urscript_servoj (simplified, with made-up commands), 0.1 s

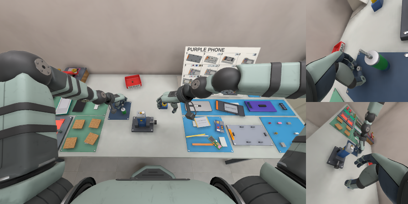R joints 134 40 52 129 29 -6 -63, 401 -63 171, -1 0 -100, 43 90 0, 52, tips 12 7 105, 20 71 106, 5 71 105, -8 34 55. L joints 119 16 0 101 -20 7 -50, 531 195 4, 0 0 -100, -81 59 0, 9, tips 15 -24 90, 14 -55 92, 5 -37 62, -8 -34 55. Torso joints 749. Base. Head 0 55. Camera 127 0 621, 57 0 -82, 0 -100 0
right: servoj([2.3333, 0.6979, 0.9045, 2.2496, 0.5030, -0.1109, -1.1065])
right: rq_move(92)
right: set_thumb([0.012, 0.007, 0.105])
right: set_index([0.020, 0.071, 0.106])
right: set_middle([0.005, 0.071, 0.105])
right: set_ring([-0.008, 0.034, 0.055])
left: servoj([2.0782, 0.2813, 0.0072, 1.7618, -0.3513, 0.1196, -0.8699])
left: rq_move(227)
left: set_thumb([0.015, -0.024, 0.090])
left: set_index([0.014, -0.055, 0.092])
left: set_middle([0.005, -0.037, 0.062])
left: set_ring([-0.008, -0.034, 0.055])
set_torso([0.749])
set_base([0.000, 0.000, 0.0000])
set_head([-0.0013, 0.9606])

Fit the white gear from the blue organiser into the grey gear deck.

right: rq_move(90)
right: set_index([0.019, 0.071, 0.106])
right: set_ring([-0.008, 0.033, 0.056])
left: servoj([2.0668, 0.2820, 0.0086, 1.7565, -0.3539, 0.1253, -0.8732])
set_head([0.0007, 0.9599])
